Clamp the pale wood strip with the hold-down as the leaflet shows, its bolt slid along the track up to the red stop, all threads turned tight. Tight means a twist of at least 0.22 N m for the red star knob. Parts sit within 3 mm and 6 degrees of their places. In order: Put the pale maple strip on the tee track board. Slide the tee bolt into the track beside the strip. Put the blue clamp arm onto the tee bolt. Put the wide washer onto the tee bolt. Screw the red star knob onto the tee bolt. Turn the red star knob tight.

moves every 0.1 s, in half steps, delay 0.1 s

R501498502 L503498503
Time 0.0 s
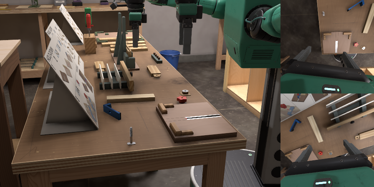C521 R494567575500600500503500600110e523523664 L531551478501600500503500600110e616509444

B496496500
B487487500
B476476501
L510490509 B469469501
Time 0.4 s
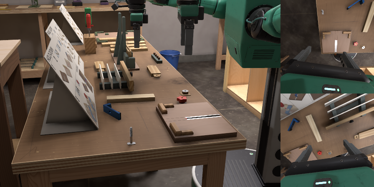C521 R497568578501600501503499600110e525523666 L534552481501600501503499600110e618509446

B468468501
B473474501
B484485501
hold
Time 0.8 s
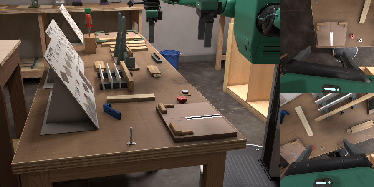C521 R512566591500600500502500600110e539523678 L550550495500600500503500600110e633509459

hold
hold
hold
hold
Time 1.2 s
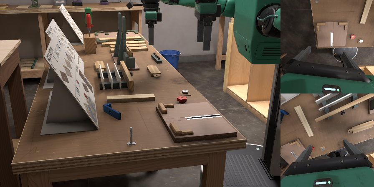C521 R510568589500600500502500600110e539523678 L548552493501600501503499600110e633509459

R505496503
hold
hold
hold
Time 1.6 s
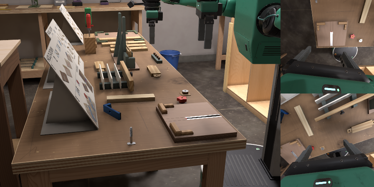C521 R511567590500600500502500600110e539523679 L548551494501600500503500600110e634509459

hold
R508498519 L494506515499500502460
R513498537 L484520531499498502460
R518498565 L468538552499496504460
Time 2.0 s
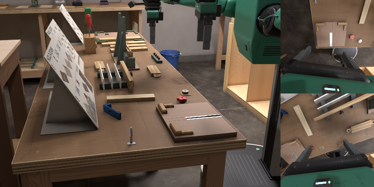C521 R512567592500600500502500600110e539523680 L547552495500600500503500600099e633508459

R525498587 L455550571500496506473
R530498597e514502597 L450558582500496506500
R530498593 L448562581500496506500
R524498573 L448562581502496509500
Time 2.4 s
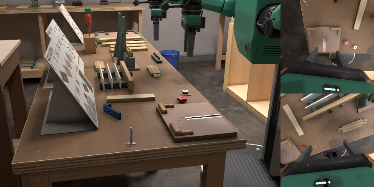C521 R518567613499600500502500600110e542524702 L536566512497600499499501600062e617496467

R517500546 L448562581502496509500
R509500521 L448562579502496509500
L446562581502496509500
L448560581500496508500
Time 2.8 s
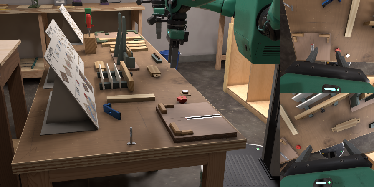C521 R520567618500600500502500600110e544524708 L526578527492600499496500600062e602490475

L448560581500496508500e397502560
L449560584502496509500e400538542
L448560581502496509500e403548541
R502498501 L451556576502496507500e412548545
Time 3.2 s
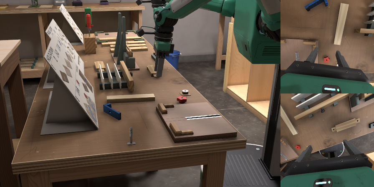C521 R520567619500600500502500600110e544524708 L514592545487599498493501600062e581491487

L455550569500496506500e422544544
L469534548500498506500e448532534
L484516529
L495504511
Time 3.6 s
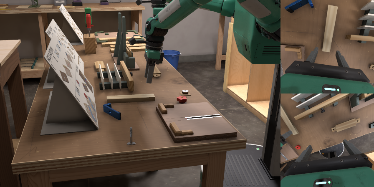C521 R519567619500600500502500600110e544524708 L505601557484599498491500600062e565499496

hold
hold
hold
hold
hold
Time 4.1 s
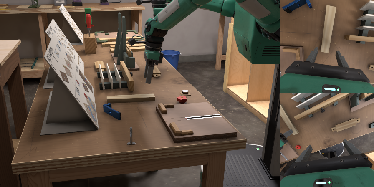C521 R520567619500600500502500600110e544524708 L505602557483599498491500600062e564499497

hold
R505496503 L504496501
hold
L503496503
hold
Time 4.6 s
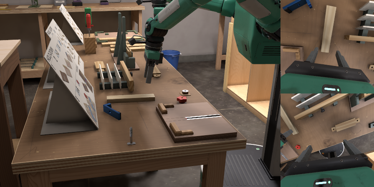C521 R520567619500600500502500600110e544524708 L505601557483599498491500600062e564499497

hold
L492512498500498500500
L481530495
L467552491500498500500
L461564490500498500500
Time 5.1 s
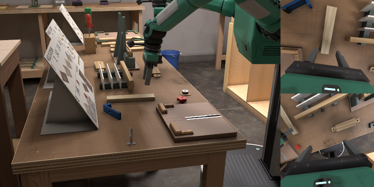C521 R520567619500600500502500600110e544524708 L503604557483599498490500599062e562501498

L469560492499498502500
L482548497499498502500
L494536500
L500528500
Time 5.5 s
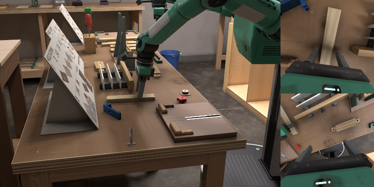C521 R520567619500600500502500600110e544524708 L496618555483599498488500599062e556508501

L502514501
hold
L502498501
L502498501500500500466
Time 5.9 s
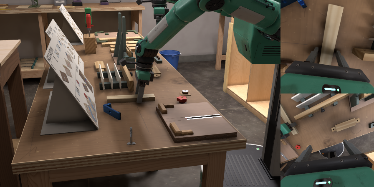C521 R520567619500600500502500600110e544524708 L495622555483598498488500599062e554510502

hold
hold
hold
hold
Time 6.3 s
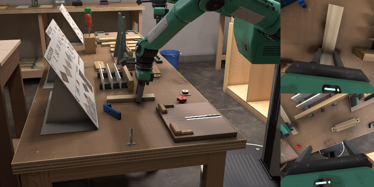C521 R520567619500600500502500600110e544524708 L495622555483599498488500599039e554510502

hold
L502480501
L504458499500498500500
L513430491500486500500
L525416477500470500500
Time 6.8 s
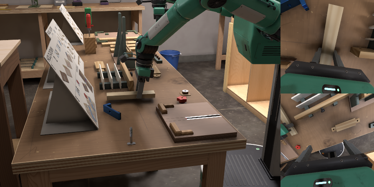C521 R520567619500600500502500600110e544524708 L496616554483599498486500599039e556508501

L545436454500442500500e545460468
L565470432498416499500e546470465
L574490422498404499500e544476466
L579496421501402498500
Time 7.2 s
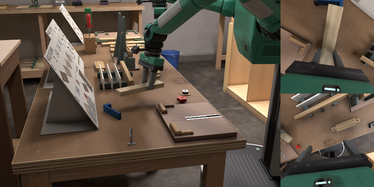C521 R520567619500600500502500600110e544524708 L507605543486598490441500581039e566499494

L580498424501402498500
L577498425498402499500
L572498430498410499500
L563498440498422499500
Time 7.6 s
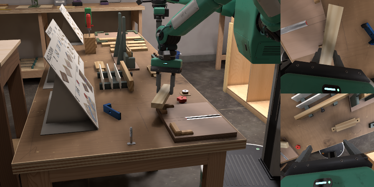C521 R520567619500600500502500600110e544524708 L523605526496599484402500520039e578496485

L547498456499442498500
L529496475499464498500
L515498489498484499500
hold
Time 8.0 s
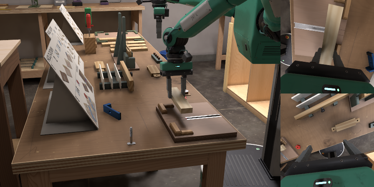C521 R520567619500600500502500600110e544524708 L532605518504599484401501483039e586495479

hold
hold
hold
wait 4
L499502489500498500500
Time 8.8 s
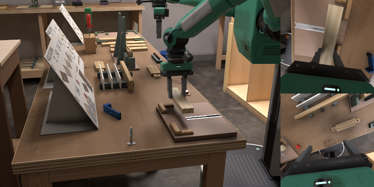C521 R520567619500600500502500600110e544524708 L532606518504599483401501483039e587495479

L496510474
L494520459
L492526452
L493528463
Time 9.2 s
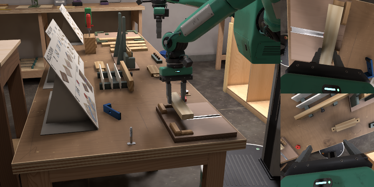C521 R520567619500600500502500600110e544524708 L531610510504599484402501482039e588499476

L497524481
L500524494
L498522499
L496514501
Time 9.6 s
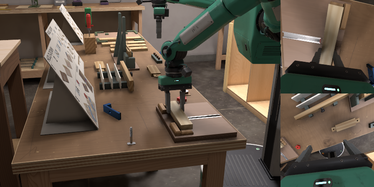C521 R520567619500600500502500600110e544524708 L530616507504599483402501482039e586502476

L494506500
L496500501
hold
L499498502499500502500
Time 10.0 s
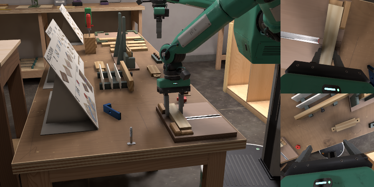C521 R520567619500600500502500600110e544524708 L529617507504598483402501482039e585502476

hold
hold
L499496502500500500515
hold
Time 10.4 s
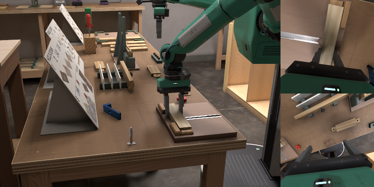C521 R520567619500600500502500600110e544524708 L529617507504598483402501482047e585502476

L502496501
hold
hold
hold
